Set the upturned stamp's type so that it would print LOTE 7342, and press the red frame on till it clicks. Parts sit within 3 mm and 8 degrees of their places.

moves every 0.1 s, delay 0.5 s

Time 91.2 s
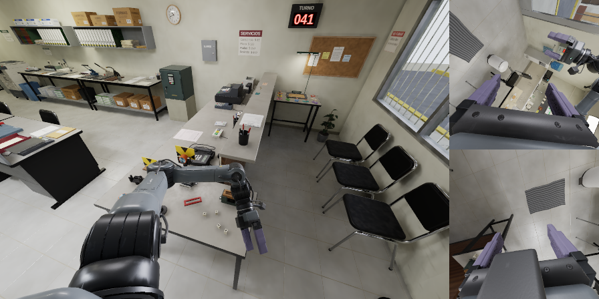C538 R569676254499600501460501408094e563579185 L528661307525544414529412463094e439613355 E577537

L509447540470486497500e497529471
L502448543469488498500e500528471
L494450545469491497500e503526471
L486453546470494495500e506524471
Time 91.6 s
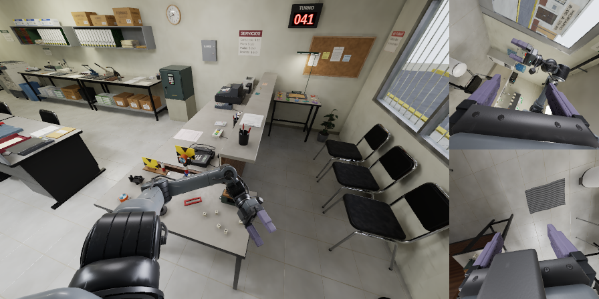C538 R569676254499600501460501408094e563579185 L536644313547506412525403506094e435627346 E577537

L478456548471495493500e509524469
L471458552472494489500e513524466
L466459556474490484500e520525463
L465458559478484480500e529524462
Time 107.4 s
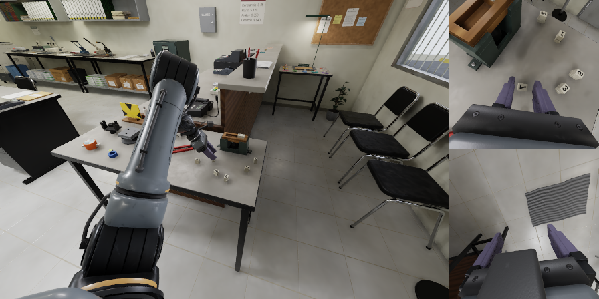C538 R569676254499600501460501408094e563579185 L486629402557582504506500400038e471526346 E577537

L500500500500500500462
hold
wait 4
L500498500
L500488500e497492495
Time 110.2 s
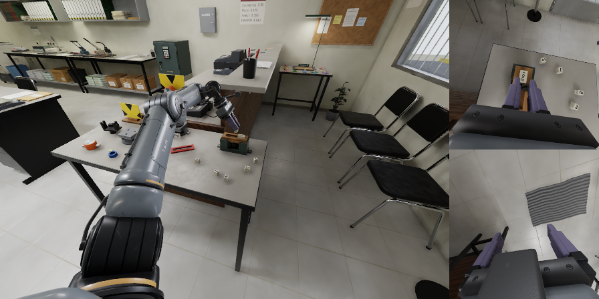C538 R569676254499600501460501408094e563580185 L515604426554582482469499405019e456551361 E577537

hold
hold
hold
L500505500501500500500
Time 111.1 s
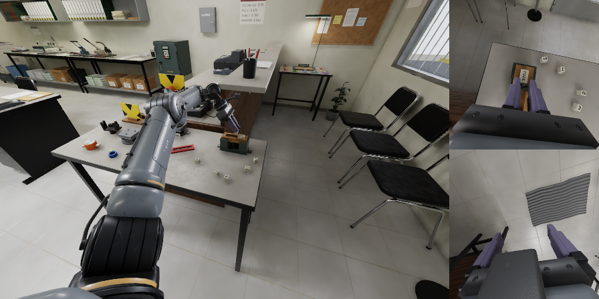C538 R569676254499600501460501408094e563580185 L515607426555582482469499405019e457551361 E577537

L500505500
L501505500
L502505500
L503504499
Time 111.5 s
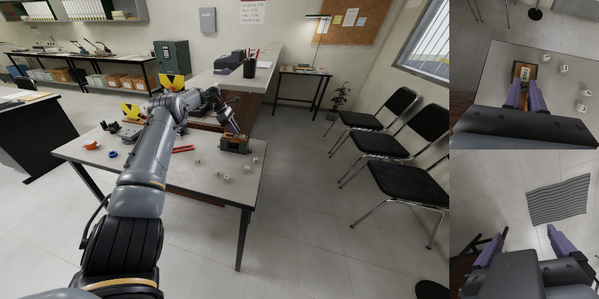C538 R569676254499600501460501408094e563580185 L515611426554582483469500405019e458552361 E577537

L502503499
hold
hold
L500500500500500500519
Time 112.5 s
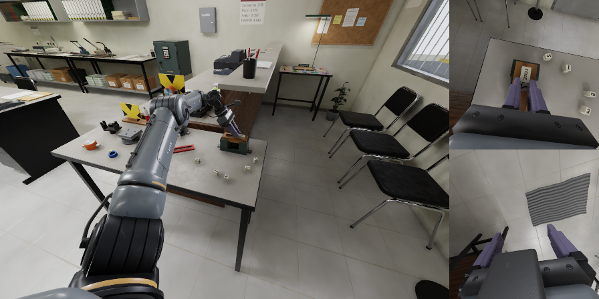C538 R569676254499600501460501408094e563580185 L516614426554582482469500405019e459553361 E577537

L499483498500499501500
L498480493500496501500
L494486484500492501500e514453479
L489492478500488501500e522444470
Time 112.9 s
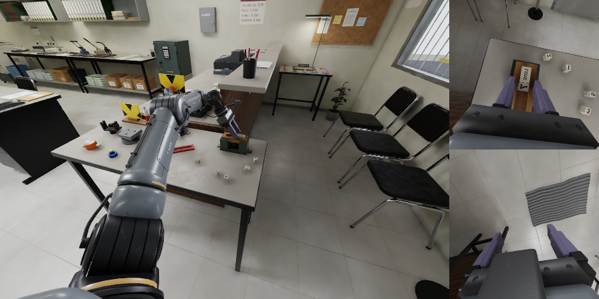C538 R569676254499600501460501408094e563580185 L516614426554582482469500405038e459553361 E577537

L486494476500486502500
L484497470499482502500e536456461
L480499462499477502500e546462455
L477500457499475503500e545466449
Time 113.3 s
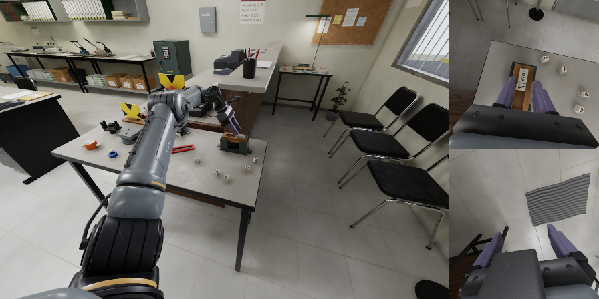C538 R569676254499600501460501408094e563580185 L516608424554582484472500404038e459547359 E577537

L477502453499474503500
L476503452498473503500e538481448
L475503452498473504500
L477510458498472504500
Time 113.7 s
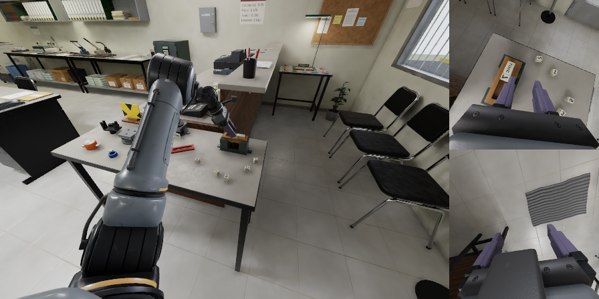C538 R569676254499600501460501408094e563579185 L511605415555583494490500401038e472524344 E577537

L481520466497472503500
L487529478497477502500
L495534492498484502500
L499529499499491502500
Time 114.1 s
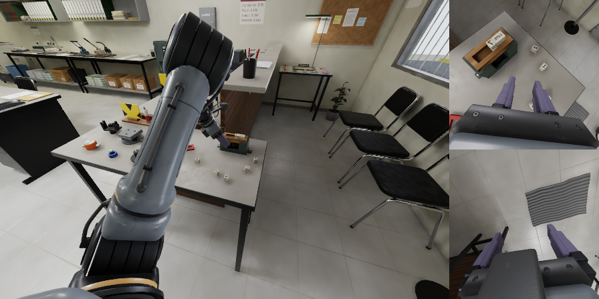C538 R569676254499600501460501408094e563580185 L500605396550585515530500404038e490512320 E577537

L500518500
L499510500
L500506500500500500500
L500503500
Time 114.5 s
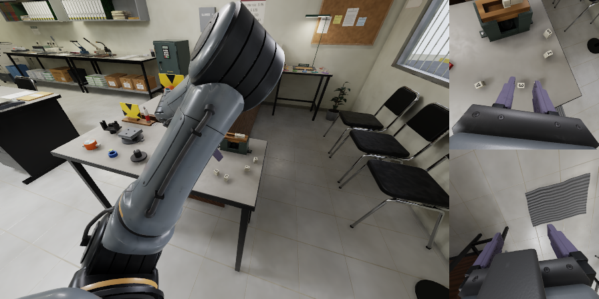C538 R569676254499600501460501408094e563579186 L490613379535588533569500428038e503512305 E577537

hold
hold
L500509500
L500517501e499505512
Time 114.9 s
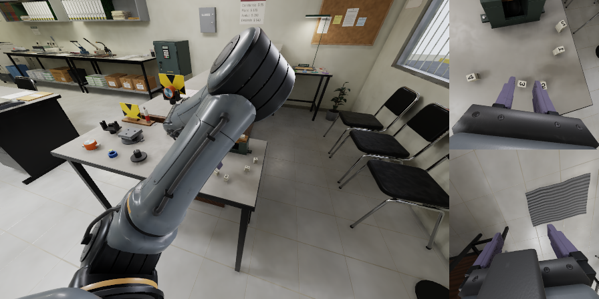C538 R569676254499600501460501408094e563579185 L490622379531588535575500433038e507517309 E577537

L500518501
L500515501
L500513500
L500510499
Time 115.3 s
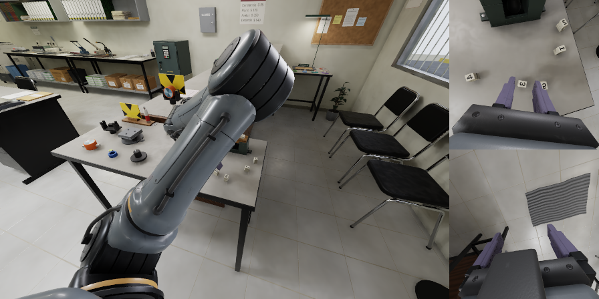C538 R569676254499600501460501408094e563579185 L490622379531588535575500434038e507517309 E577537

hold
L501501500
hold
L500500500
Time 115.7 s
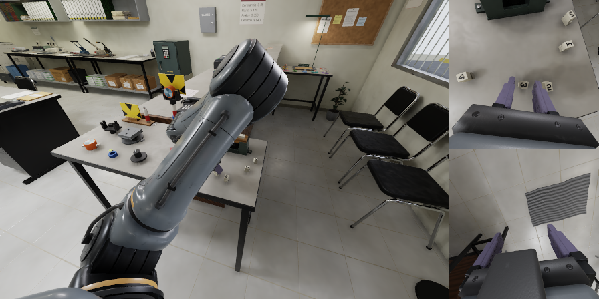C538 R569676254499600501460501408094e563579185 L490630379531588535575500434038e508520314 E577537

L500500500500500500462
hold
hold
hold
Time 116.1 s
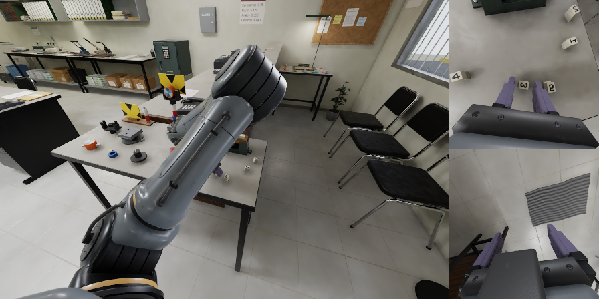C538 R569676254499600501460501408094e563579185 L490633379531588535575500434038e508521316 E577537

hold
hold
L500498500
L500486500
L500472500499501500500
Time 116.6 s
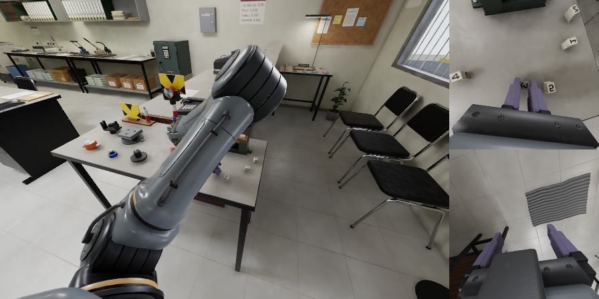C538 R569676254499600501460501408094e563579185 L490633379531588535575500434019e508521316 E577537

L500458500499507500500
L502448501500515500500e480475481
L506449509500523500500e473477493
L509457519500528500500
L514473535500529500500
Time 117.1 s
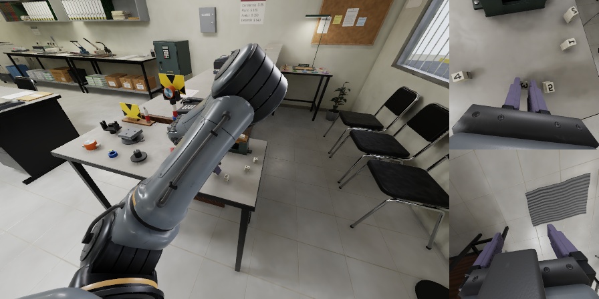C538 R569676254499600501460501408094e563579185 L490630379531588535575500434019e508520314 E577537

L519489547500528499500
L522498552500527499500
L521501552500526499500e459522555
L520502550501525499500e447524552
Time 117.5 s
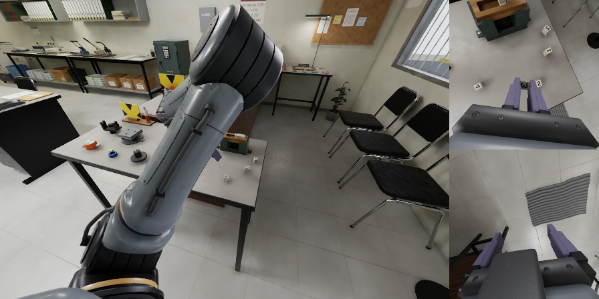C538 R569676254499600501460501408094e563580185 L492609380538589527559500419019e500511307 E577537

L519501547501523499500e443532550
L518500541500520499500e454545547
L516500535500517499500
L511503527501512499500
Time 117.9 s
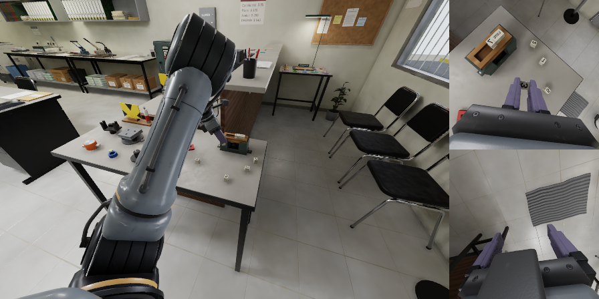C538 R569676254499600501460501408094e563580185 L499602399545589508518499402019e487514326 E577537

L505508518501507499500
L503509509
L501509503500501500500
L501506501
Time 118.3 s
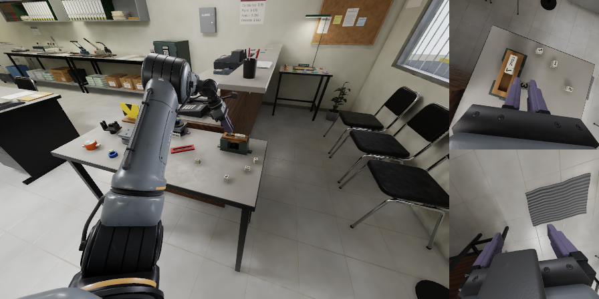C538 R569676254499600501460501408094e564580185 L507602419545589491482499402019e465529349 E577537

L501504500
L500502500
L500502500
hold
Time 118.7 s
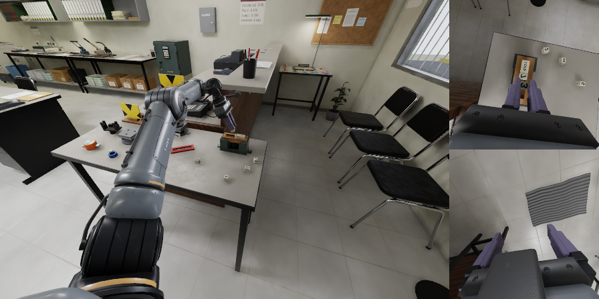C538 R569676254499600501460501408094e563580185 L510605427544588485469500405019e458547359 E577537

L500501500
hold
hold
L500501499
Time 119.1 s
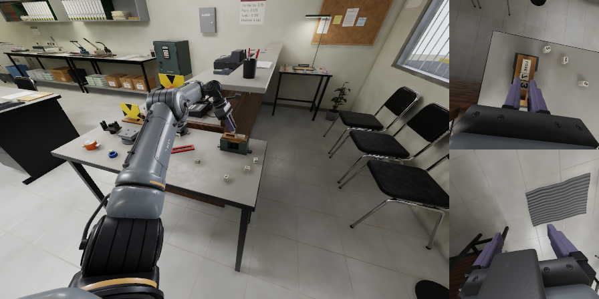C538 R569676254499600501460501408094e563580185 L510607428544588485469500405019e459548359 E577537

L500504499
L500508499
L500509499
L500508500
L500506501
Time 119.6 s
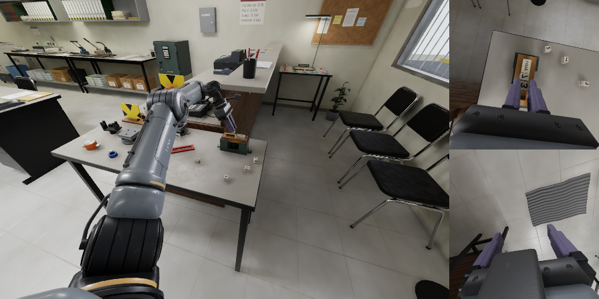C538 R569676254499600501460501408094e563580185 L510607428544588485469500405019e459548359 E577537

L500505500
L501505500
L501505500
L502506499
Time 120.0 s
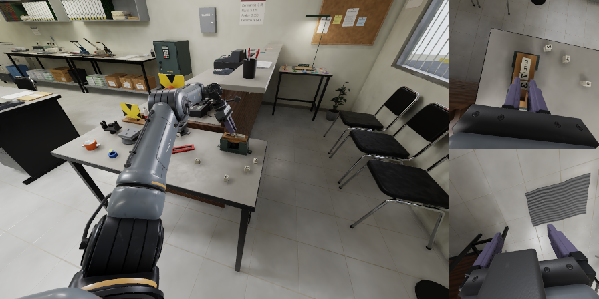C538 R569676254499600501460501408094e563580185 L510610427544589485469500405019e460548359 E577537

L503505499
hold
hold
hold
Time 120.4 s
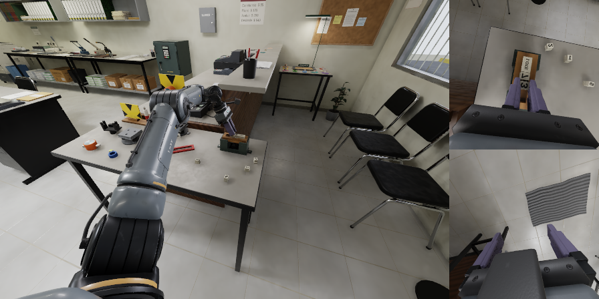C538 R569676254499600501460501408094e563580185 L511612427544589485469500405019e460549360 E577537

L500501499500500500519
hold
hold
hold
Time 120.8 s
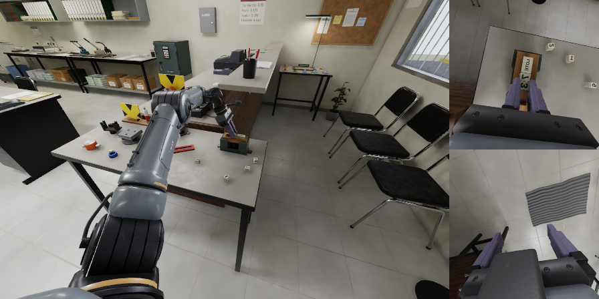C538 R569676254499600501460501408094e563580185 L511614427544588485469500405019e461549360 E577537

hold
hold
R500500500 L500498500500499500500
L498487499500498500500
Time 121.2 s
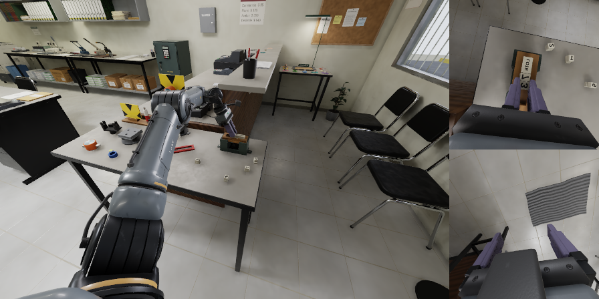C538 R569676254499600501460501408094e563580185 L511614427544588485469500405019e461549360 E577537

L496476497500496500500
L489480492500489500500
L480490486500481500500
L474494483500476500500
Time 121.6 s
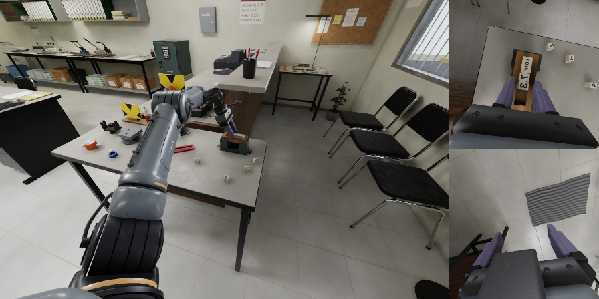C538 R569676254499600501460501408094e563580185 L511614427544588485469500405038e461549360 E577537

L469496481500471500500
L464499479500469500500
L463501477500468500500
L464501477500468500500e515474464
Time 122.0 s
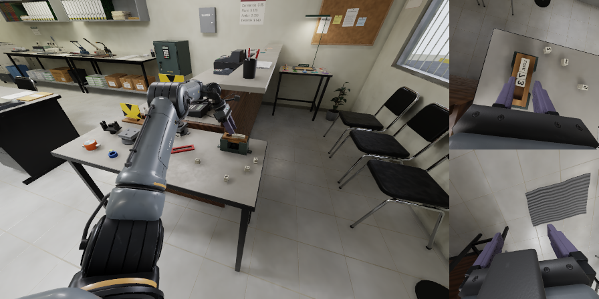C538 R569676254499600501460501408094e563580185 L509607425546588489478500403038e462540355 E577537

L464501477500468500500
L463502476499468500500
L464502477499469500500
L467506480500469500500
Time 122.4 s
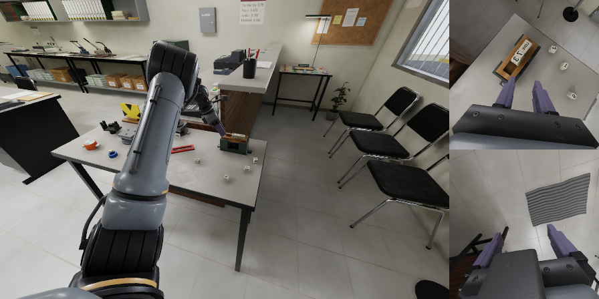C538 R569676254499600501460501408094e563580185 L495605417546588510520501402038e473519339 E577537

L473514484500468500500
L480522489499470500500e519503492
L489530495500475500500
L496530499500482500500
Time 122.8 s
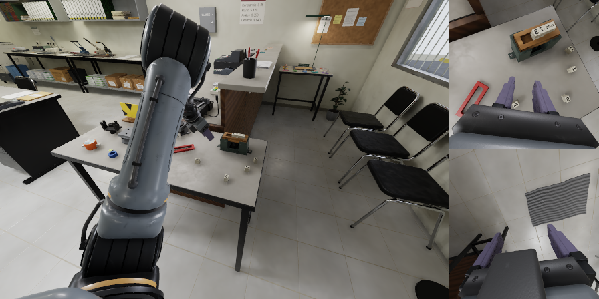C538 R569676254499600501460501408094e563579185 L479605407536588532565500424038e480509324 E577537

L499523500500491500500
L500514500
L500508500
L501504500
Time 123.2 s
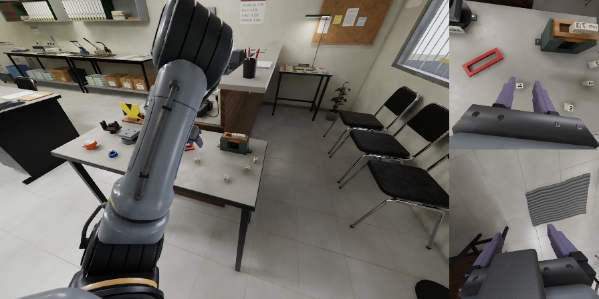C538 R569676254499600501460501408094e563579185 L467609400520587544591500458038e488508316 E577537

L501502500
hold
hold
L500508500
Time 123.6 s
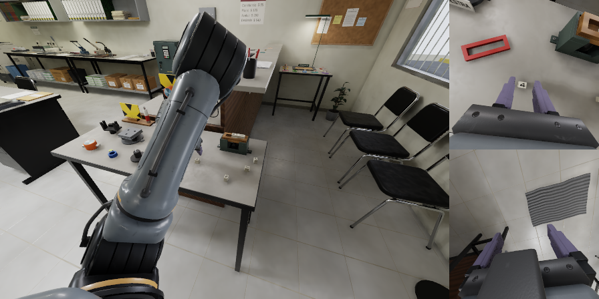C538 R569676254499600501460501408094e563580185 L465621399510587548598500480038e493513320 E577537

L501516500
L501518500
L500516500
L500513499
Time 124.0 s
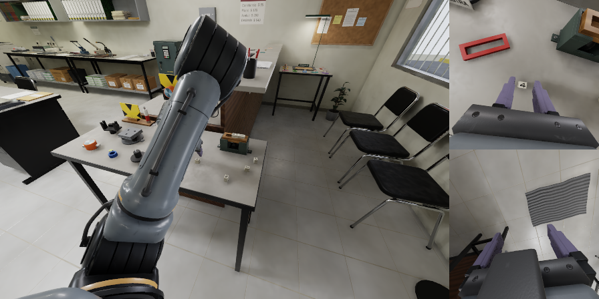C538 R569676254499600501460501408094e563580185 L465623399510587548598500479038e493513321 E577537

L500509500
L500506500e497501503
hold
hold
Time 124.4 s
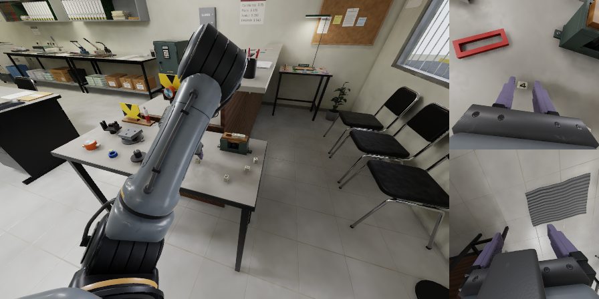C538 R569676254499600501460501408094e563580185 L466628399510587548598500479038e493516324 E577537

hold
L500499500500500500462
hold
L500500500
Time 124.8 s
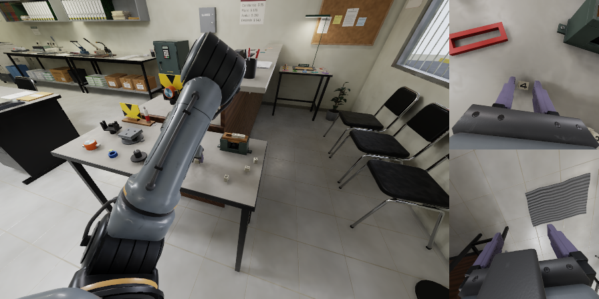C538 R569676254499600501460501408094e563580185 L466632399510587548598500479038e493518327 E577537

hold
hold
hold
hold
hold
